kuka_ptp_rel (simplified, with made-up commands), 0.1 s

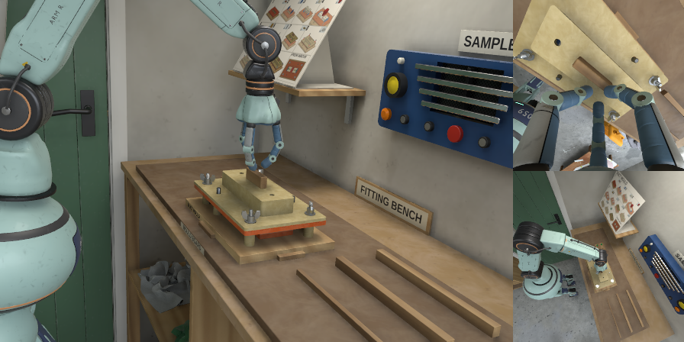R joints 15 17 106 4 50 61, 446 -118 177, 3 1 -100, 20 -98 -1, 20, tips 0 -18 147, 15 9 146, -16 9 147. Torso joints 291. Base. Camera -24 -1071 475, 43 86 -29, 90 -43 6

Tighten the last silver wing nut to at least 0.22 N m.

PTP_REL {A1 -1.26, A2 0.84, A3 -1.36, A4 -0.71, A5 1.17, A6 -5.86}
GRIP(19.6)
